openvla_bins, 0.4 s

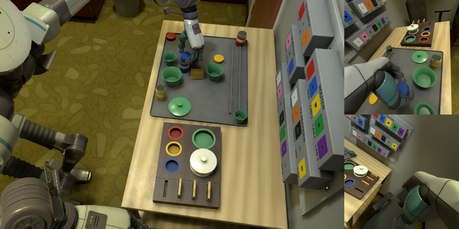R -131 277 701, 1 54 84, 99 10 -7, 119, tips 21 -14 152, 30 130 154, 6 130 155. L 63 -259 1299, -23 47 85, -59 -77 26, 39, tips 21 -26 153, 34 -84 154, 9 -87 155. Base. Camera 1060, -1 -54 -84

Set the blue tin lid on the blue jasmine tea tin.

128 128 128 128 128 128 255 128 128 128 128 128 128 128 128 128 128 131 133 128 128 128 52 128 128 128 128 128 128 128 128 128 128 128 128
